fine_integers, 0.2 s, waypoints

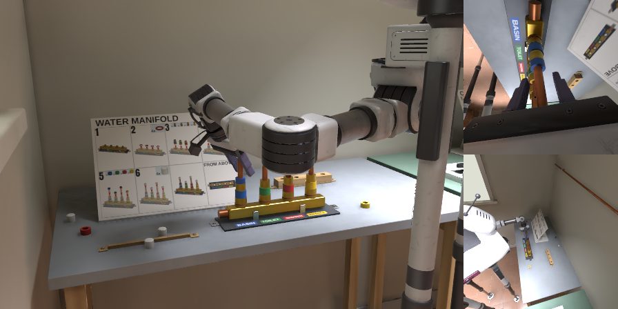R 603 112 965, -11 -51 -85, 98 -22 0, 45. Base. Camera -143 991 1292, 65 -72 -24, -75 -66 -2
60298,11243,96544,21342,17137,-5951,4460,0,0,0

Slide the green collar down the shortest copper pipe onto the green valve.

61694,6711,102727,18681,20138,-4628,4460,-66,-21,-1
